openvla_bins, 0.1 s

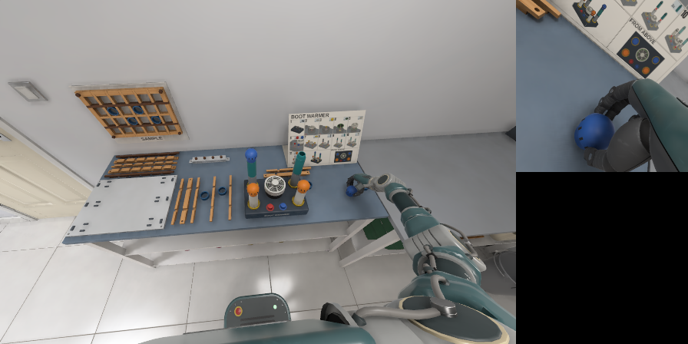R 480 89 871, 0 62 79, -9 -78 62, 42, tips 15 19 124, 24 75 125, 5 75 125, -10 40 61, -21 39 55. Base. Camera 787, 0 -62 -78

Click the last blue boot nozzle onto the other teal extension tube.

121 121 120 128 128 128 71 128 128 128 128 128 128 128 128 128 128 128 127 128 128 128 128 128 128
